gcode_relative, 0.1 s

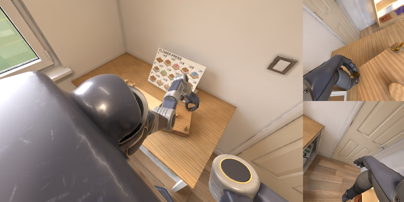R 421 -256 1135, 0 0 -100, 100 0 0, 96, tips 15 -12 123, 21 106 124, 4 106 125, -13 107 122, -28 104 102. L 571 368 888, -5 5 -100, -65 76 7, 16, tips 15 -32 125, 24 -63 125, 6 -62 125, -10 -40 65, -22 -40 58. Base. Head 58 50. Camera 75 67 1587, 34 54 -77, 85 -53 0

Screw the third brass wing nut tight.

T1 G91 G1 X0.3 Y-0.2 Z-0.2
T2 G91 G1 X0.5 Y0.9 Z4.8 A1.4 B1.2 C9.0 S15.7
